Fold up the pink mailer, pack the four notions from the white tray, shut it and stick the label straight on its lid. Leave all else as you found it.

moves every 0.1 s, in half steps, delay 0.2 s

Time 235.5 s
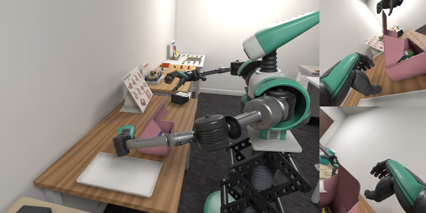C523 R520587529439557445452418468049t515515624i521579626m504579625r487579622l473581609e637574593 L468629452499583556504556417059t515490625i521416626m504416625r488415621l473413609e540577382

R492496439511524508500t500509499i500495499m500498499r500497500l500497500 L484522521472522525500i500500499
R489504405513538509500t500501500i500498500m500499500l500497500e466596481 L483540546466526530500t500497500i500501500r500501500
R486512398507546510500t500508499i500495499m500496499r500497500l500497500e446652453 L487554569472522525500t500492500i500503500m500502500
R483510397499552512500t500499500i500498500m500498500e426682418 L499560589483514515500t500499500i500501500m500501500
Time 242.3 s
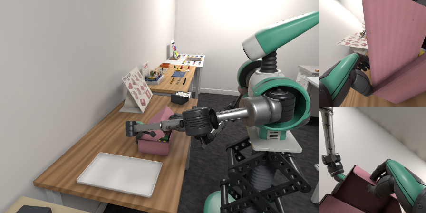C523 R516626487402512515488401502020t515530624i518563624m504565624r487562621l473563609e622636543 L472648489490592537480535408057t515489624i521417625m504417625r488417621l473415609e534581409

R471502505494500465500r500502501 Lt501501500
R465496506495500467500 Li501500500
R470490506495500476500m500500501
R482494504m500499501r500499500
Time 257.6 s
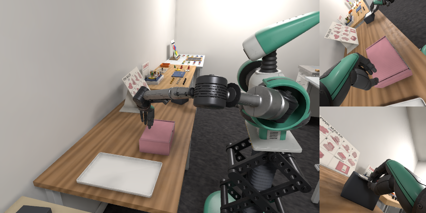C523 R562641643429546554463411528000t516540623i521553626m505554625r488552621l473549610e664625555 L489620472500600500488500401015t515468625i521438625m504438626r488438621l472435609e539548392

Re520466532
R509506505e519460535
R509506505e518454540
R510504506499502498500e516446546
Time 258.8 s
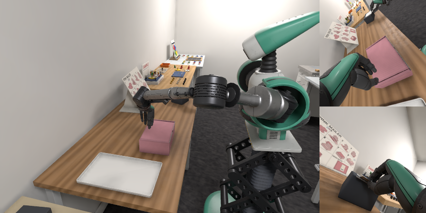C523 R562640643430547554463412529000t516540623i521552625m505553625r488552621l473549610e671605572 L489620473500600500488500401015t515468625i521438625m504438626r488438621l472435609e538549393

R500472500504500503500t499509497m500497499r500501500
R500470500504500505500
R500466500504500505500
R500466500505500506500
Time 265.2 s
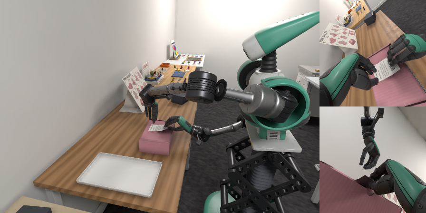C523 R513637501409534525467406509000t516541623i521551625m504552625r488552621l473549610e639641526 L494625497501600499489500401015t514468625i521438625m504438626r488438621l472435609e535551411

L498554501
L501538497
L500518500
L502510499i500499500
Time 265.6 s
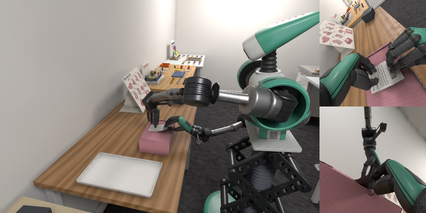C523 R513637501409534525467406509000t516541623i521551625m504552625r488552621l473549610e639641526 L495638503500600500490500401015t515468625i521438625m504438626r488438621l472435609e533558417

Lt501500499
Li500498501
Li500497501m500499500
L501512497
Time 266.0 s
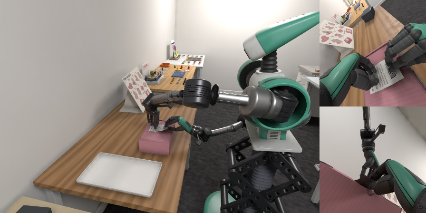C523 R513637501409534525467406509000t516540623i521551625m504552625r488552621l473549610e639641526 L495639504500600500490500401015t515469625i521440625m504439625r488438621l472435609e533559417

L501520497
L501526497i500496501m499498500
Li501495501
L503526496
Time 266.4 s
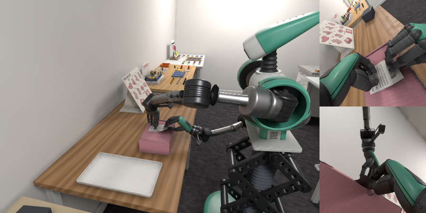C523 R513637501409534525467406509000t515540623i521551625m504552625r488552621l473549610e639641526 L495639504500600501490501401015t516469624i521440625m504439625r488438621l472435609e533559417

Lt500498500i500498501m500500501
L503526496t500493499i500502500m501502500
Lt500488496i500505499m501503499
Lt500485496i500506499m500503499
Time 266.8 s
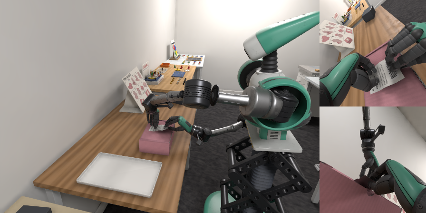C523 R513637501409534525467406509000t515540623i521551625m504552625r488552621l473549610e639641526 L495639504500600501490501400015t516469624i521440624m504438625r488438621l472435609e533559418

R498498501499500498500t499510496i500493498 Lt500492498i500504500
R499494503497500488500e509500491 L502526490t499510503i500495502m500496502
R499490503495500480500t499508497i500495498m500497499e514500487 L501528488i500492503
R500490500497500484500t500503499i499498499m500499500e510500488 L502530490i500491503
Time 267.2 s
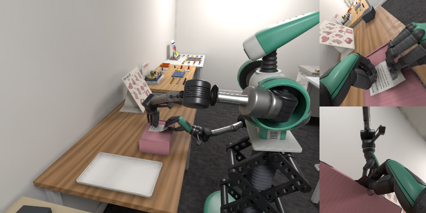C523 R513637501410535525466406509000t516540623i521551626m504552625r488552621l473549610e640641525 L495639505500600501490501401000t516457621i521444623m504441623r488438621l472435609e533560418

R500494500498500492500t500499500i499501500m500501500l500501500e505500496 L503530492t499508502i500491503m500496502
Rt500499500i500502500r500502500l500502500 Lt499508502i500490503m500496502
R500500500t500498500i500503500m500502500r500503500l500503500 Lt499509503i500489503m500495503
R496502502t500498500i500503500m500503500r500504500l500503500 Lt499510503i500488503
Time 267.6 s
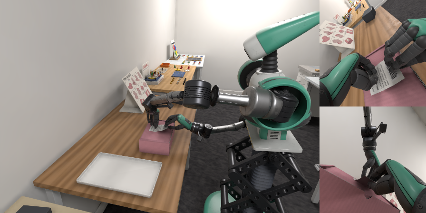C523 R514636501413543524458410512000t515538624i521551626m504553625r488552621l473550610e641641524 L495639505500600502490502401007t516463623i521443624m504440624r488438621l472435609e533560418

Rt500495500i500508500m500508500r500507500l500507500 Lt499511503i500487503m499494503
Rt500493500i500508500r500507501l499512500 Lt498513503i501487503
Rt500492500i500507500m500506500l500508500 Lt498514503i501487503m499494503
Rt500494500r500503501l500506500 Lt498515503
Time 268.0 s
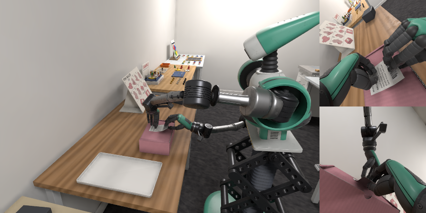C523 R514636501413543524458410512006t515535624i521555625m504556625r488557621l473554610e641641524 L495639504499600501490501401008t516463623i520441624m504440624r488438621l472435609e533559418

Rt500496500l500503500 Lt498515503i501488503m500494503
Lt498515503
Rt499500500 L502530495t499515503m500494503
Lt499515502i501489502
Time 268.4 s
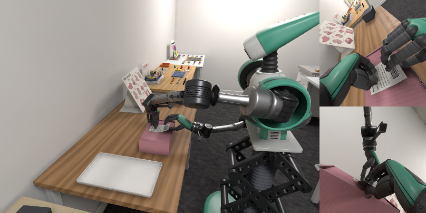C523 R514636501413543524458410512020t515527624i521562625m504562625r488562622l473563610e641641524 L495639504499600501490501400012t515465624i521438625m504439625r488438621l472435609e533559418

Rt499502500 Li501490502m499494502
hold
Rt499503500 Li501491502
Rt499503500 Li501492502m500494502
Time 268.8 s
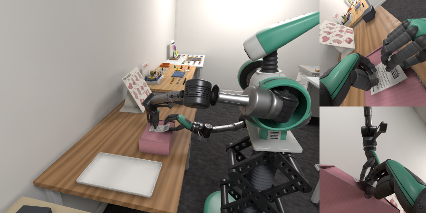C523 R513636501413543524458410512021t515526624i521562625m504562625r488562622l472564610e641641524 L495639504499600501490501400017t515469625i521436626m504438625r488438621l472435609e533559418

R500502500
R504502498t499503499
R508502498e504498509
R512502497e506498513 Li500492501m500495502
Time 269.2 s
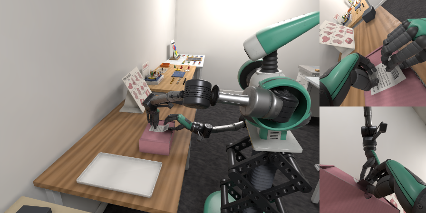C523 R514636501413543524458410512019t515528625i521562625m504562625r488562622l472564610e641641524 L495639505499600501490501400018t515469624i521437626m504437625r488438621l472435609e533559418

R498502501e500500500 Lt499511502
R490504503t500501500 Li500493501m500496502
hold
Rt501501501 Li500495501
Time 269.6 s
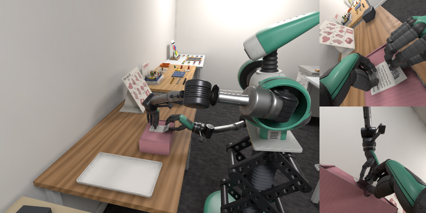C523 R515636501413543524458410512017t514531624i521562625m504562625r488562622l472564610e642641525 L495639504499600501490501400018t515469624i521436626m504437625r488438621l472435609e533559418

Li500496501
Lm500497502
Lt499510502i500497501
R497500499
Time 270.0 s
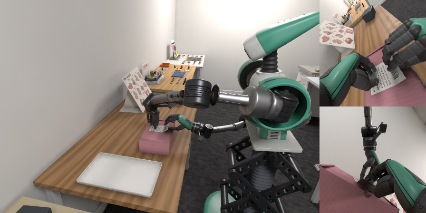C523 R514636501413543524458410512016t515531625i521562625m504562625r488562622l472564610e641641525 L495639505499600501490501400019t515469625i521435626m504437625r488438621l472435609e533559418

R504500498499500498500e503500505 Li500497501
R507500496e503498512 Lt499510501i500498500
R508502498e502498517
R508502498e500498518 Lt499509501i500499500
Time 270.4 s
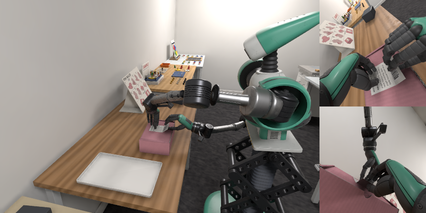C523 R515636501413544524458410512016t515532625i521562625m504562625r488562622l472564610e642641525 L495639505499600501490501400018t515469625i521436626m504437626r488438621l472435609e533559418

R508504498e500500518 Lm500497502
R508502498e501498515 Li500499501
Re500498509 Li500500501
hold
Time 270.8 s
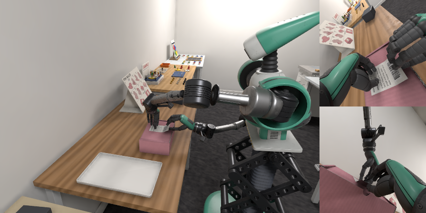C523 R518636500413544524458410512016t515532625i521562625m504562625r488562622l472564610e642640529 L495639505499600501490501400019t515470624i521436626m504438625r488438621l472435609e533559418

Lt499507501
L502532490
Lt499506501i500500499
hold
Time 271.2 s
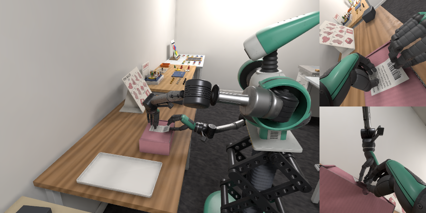C523 R518636500413544524458410512016t515532625i521562625m504562625r488562622l472564610e642640530 L495639505499600501490501400018t515471624i521437626m504438626r488438621l472435609e533559418

R496502500 Lt499505501
R493504499 Li500501500m501497501
R491504500
hold
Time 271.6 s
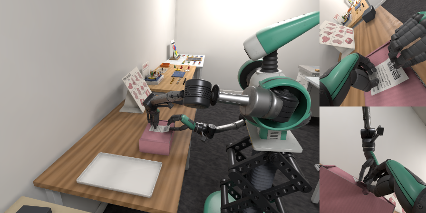C523 R518636500413544524458410512016t515532625i521562625m504562625r488562622l472564610e642640529 L495639505499600501490501400018t515470624i521437625m504437625r488438621l472435609e533559418

Lt499505502
Li500501500m500498502
Lt499504502
R502498504501500497500t500498500i500502500m500502500r500502500l500502500
